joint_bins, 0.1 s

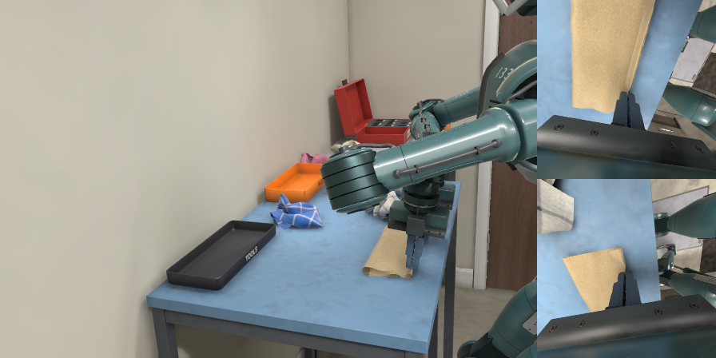R joints 66 33 -96 133 57 -91 11, 272 -82 20, 8 0 -100, -100 0 -8, 2. L joints 77 29 -106 133 60 -83 17, 275 75 19, 11 0 -99, -99 2 -11, 2. Torso joints 373. Base. Camera 142 1076 499, 39 -88 -28, -92 -39 -7

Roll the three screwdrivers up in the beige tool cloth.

128 128 128 128 128 128 128 0 128 128 128 127 129 128 127 0 128 128 128 128
